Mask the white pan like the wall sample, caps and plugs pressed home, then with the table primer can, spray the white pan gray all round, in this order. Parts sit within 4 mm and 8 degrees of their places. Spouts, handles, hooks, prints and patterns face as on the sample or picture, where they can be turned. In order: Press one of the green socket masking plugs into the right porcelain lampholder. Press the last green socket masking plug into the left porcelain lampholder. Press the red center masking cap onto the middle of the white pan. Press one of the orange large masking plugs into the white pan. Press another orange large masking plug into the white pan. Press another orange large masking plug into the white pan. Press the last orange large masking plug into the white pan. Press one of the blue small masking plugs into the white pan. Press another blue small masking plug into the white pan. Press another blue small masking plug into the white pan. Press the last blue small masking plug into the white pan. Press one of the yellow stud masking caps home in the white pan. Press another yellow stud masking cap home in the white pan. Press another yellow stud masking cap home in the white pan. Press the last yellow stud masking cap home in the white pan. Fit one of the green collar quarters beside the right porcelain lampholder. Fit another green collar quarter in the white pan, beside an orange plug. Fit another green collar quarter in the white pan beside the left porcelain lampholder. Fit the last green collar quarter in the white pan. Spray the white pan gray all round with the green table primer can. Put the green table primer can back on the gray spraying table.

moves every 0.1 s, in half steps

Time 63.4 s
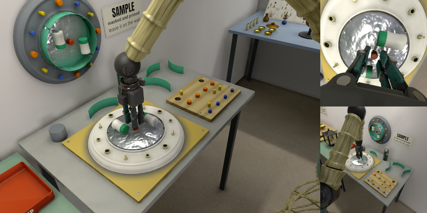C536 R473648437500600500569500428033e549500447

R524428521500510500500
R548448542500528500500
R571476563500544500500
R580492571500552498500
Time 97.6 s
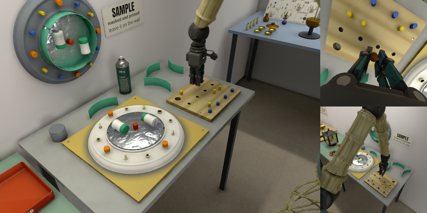C536 R537649505501600500448500415018e582484473

R426498426
R426498428
R425498430
R424500428
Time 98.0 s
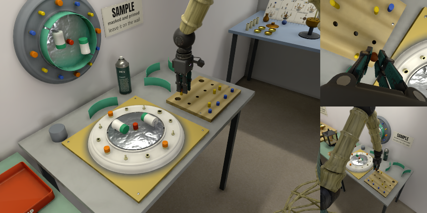C536 R521649489501600500448500415018e571485461

R424500428
R424502428
R424504428
R427508430
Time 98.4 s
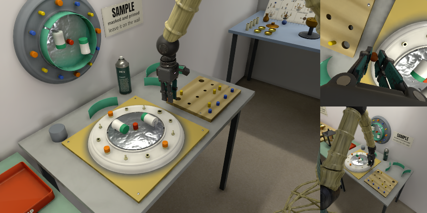C536 R504650473500600500448500415018e561488449

R437512439
R451514452
R473508474500500502500
R490502492
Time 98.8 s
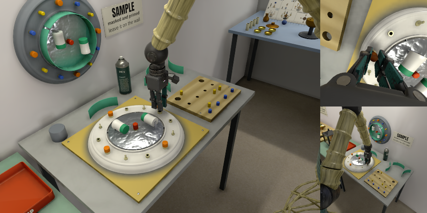C536 R495652464500600500448500414018e554492441

hold
hold
hold
R500506502
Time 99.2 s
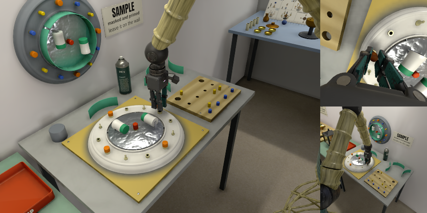C536 R495652464500600500448500414018e554492441

R501512504
R501516504
R500518502
R502518500
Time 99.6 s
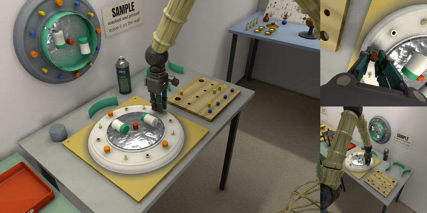C536 R496656465500600500448500414018e552494442

R501518498
R500516498
R500520500
R500522500
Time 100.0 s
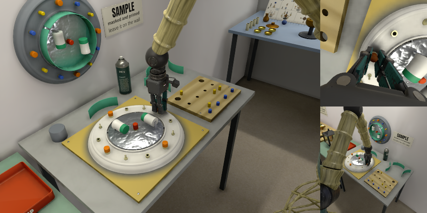C536 R496657465500600500448500415017e551495443

hold
hold
R500510500
R500504500500500500522
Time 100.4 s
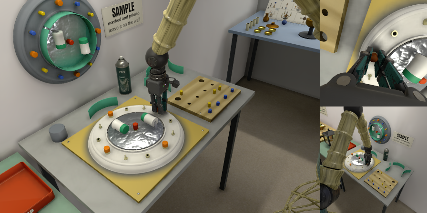C536 R496657465500600500448500415017e551495443

R500502500
hold
hold
R500498498
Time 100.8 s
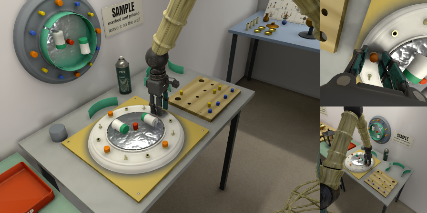C536 R496657465500600500448500415039e551495443

hold
hold
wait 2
R500478500
R506458500500500500494
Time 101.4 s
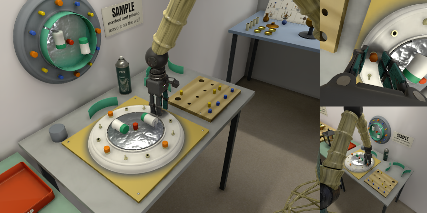C536 R496656465500600500448500415039e552494442

R533452502500496500500
R563460505500490500500
R585470510500484500500
R596480511500482498500
